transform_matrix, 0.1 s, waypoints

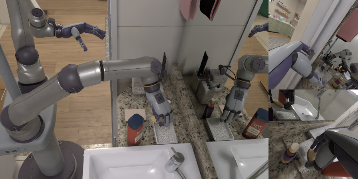R 621 -325 87, 0 0 -100, 37 -93 0, 43, tips 17 11 137, 24 74 137, 5 68 138, -11 28 70. L 379 42 263, 69 -63 -36, -71 -69 -14, 106, tips 17 12 136, 28 -115 137, 5 -116 138, -18 -116 134. Camera 353 -892 883, 17 68 -71, 98 -20 5
right matrix: 0.931 0.366 -0.001 0.621 0.366 -0.931 -0.004 -0.325 -0.002 0.004 -1.000 0.087; gripper: 0.043; thumb: 0.017 0.011 0.137; index: 0.024 0.074 0.137; middle: 0.005 0.068 0.138; ring: -0.011 0.028 0.070
left matrix: 0.163 -0.707 0.688 0.379 -0.350 -0.693 -0.630 0.042 0.923 -0.138 -0.360 0.263; gripper: 0.106; thumb: 0.017 0.012 0.136; index: 0.028 -0.115 0.137; middle: 0.005 -0.116 0.138; ring: -0.018 -0.116 0.134

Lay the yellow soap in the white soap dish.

right matrix: 0.975 0.222 0.009 0.633 0.222 -0.975 -0.013 -0.362 0.005 0.015 -1.000 0.085; gripper: 0.028; thumb: 0.017 0.026 0.136; index: 0.025 0.070 0.136; middle: 0.005 0.060 0.135
left matrix: 0.163 -0.708 0.687 0.379 -0.350 -0.693 -0.630 0.042 0.922 -0.138 -0.361 0.263
